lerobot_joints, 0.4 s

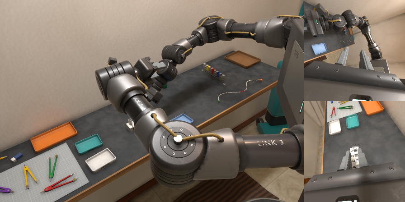R joints 78 41 -93 96 -29 -16 -90, 667 -146 85, 57 52 -64, 67 -74 0, 22. L joints 91 19 -76 73 -50 55 114, 542 -44 339, -42 -86 -29, -60 3 80, 36. Torso joints 709. Camera 397 674 752, 19 -78 -59, -98 -18 -8
{"right_j1.pos": 78.1, "right_j2.pos": 40.6, "right_j3.pos": -92.6, "right_j4.pos": 96.4, "right_j5.pos": -29.4, "right_j6.pos": -16.4, "right_j7.pos": -89.6, "right_grip.pos": 20, "left_j1.pos": 91.2, "left_j2.pos": 18.7, "left_j3.pos": -76.0, "left_j4.pos": 73.0, "left_j5.pos": -49.7, "left_j6.pos": 55.5, "left_j7.pos": 114.1, "left_grip.pos": 32, "t1.pos": 709.1}

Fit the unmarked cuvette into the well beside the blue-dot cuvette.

{"right_j1.pos": 81.2, "right_j2.pos": 45.7, "right_j3.pos": -91.2, "right_j4.pos": 103.7, "right_j5.pos": -33.6, "right_j6.pos": -16.6, "right_j7.pos": -86.1, "right_grip.pos": 36, "left_j1.pos": 91.2, "left_j2.pos": 18.7, "left_j3.pos": -76.0, "left_j4.pos": 73.0, "left_j5.pos": -49.7, "left_j6.pos": 55.5, "left_j7.pos": 114.1, "left_grip.pos": 32, "t1.pos": 709.0}
